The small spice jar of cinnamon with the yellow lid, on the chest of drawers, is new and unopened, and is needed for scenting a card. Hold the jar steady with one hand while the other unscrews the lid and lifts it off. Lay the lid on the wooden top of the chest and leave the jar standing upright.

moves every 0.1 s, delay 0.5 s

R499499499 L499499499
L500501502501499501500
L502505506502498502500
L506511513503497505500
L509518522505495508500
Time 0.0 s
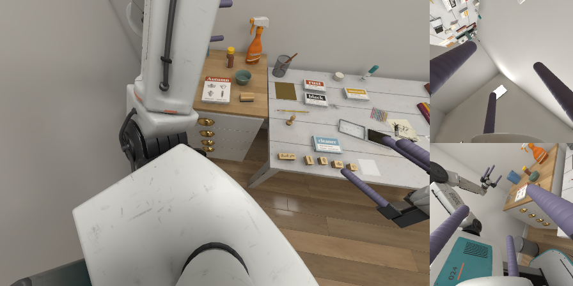C564 R583569281444507582582518554116e610554131 L509560402595507531473469591116e499492328

L511525527506493510500e539529509
L512529530507491512500e541532505
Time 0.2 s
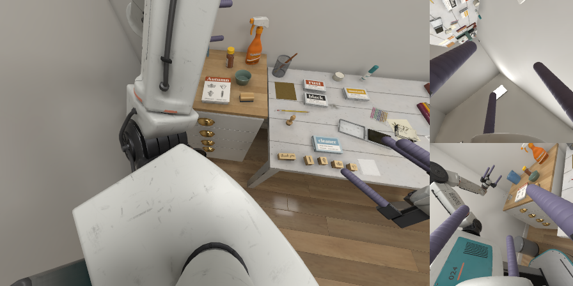C564 R583569281444507582582518554116e610554131 L509560402595507531473469591116e500492328

L510531529507490514500
L508532526506491515500
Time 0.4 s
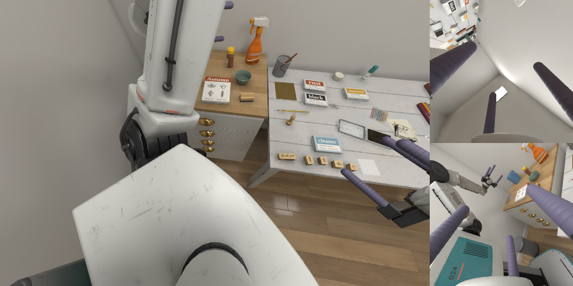C564 R583569281444507582582518554116e610554131 L510561404594509533472466590116e502494329

L506532524506491515500
L504532522506491515500
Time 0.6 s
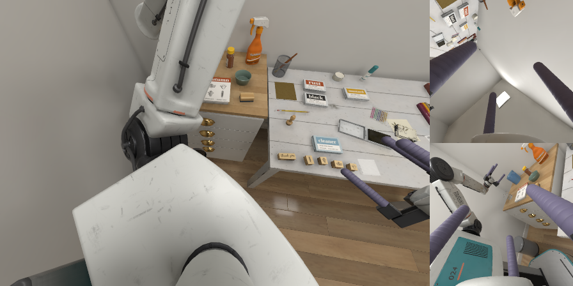C564 R583569281444507582582518554116e610554131 L512566410592514537471461587116e509498331

L503531519505491516500
L502530516504491516500e525526485
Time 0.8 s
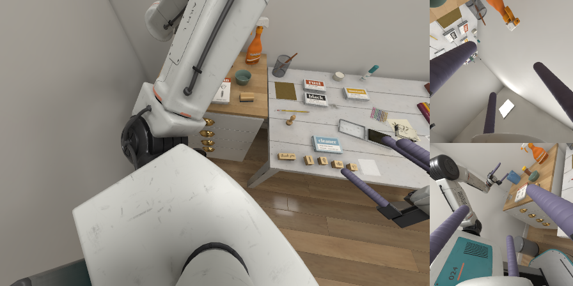C564 R583569281444507582582518554116e610554131 L515573417587521544470453583116e517505332

L500529514503492517500e514509485
L498528512503492517500e509501485
